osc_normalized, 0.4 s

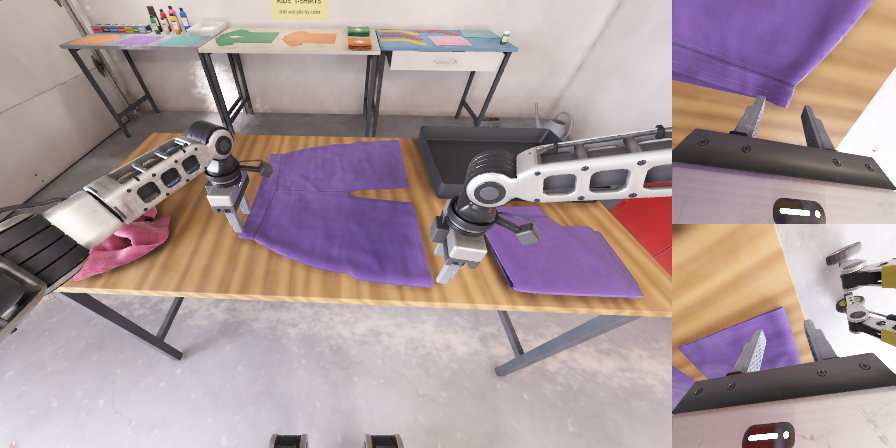R 390 -209 101, 0 0 -100, -98 19 0, 55. L 541 231 70, 0 0 -100, -100 3 0, 52. Base. Head 0 48. Camera 119 0 520, 67 0 -74, 0 -100 0

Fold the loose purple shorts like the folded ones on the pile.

[0.073, 0.069, -0.196, -0.004, -0.003, 0.210, 0.15, 0.000, -0.006, -0.045, 0.000, 0.000, 0.000, 0.06, 0.000, 0.000, 0.000, 0.000, 0.000]
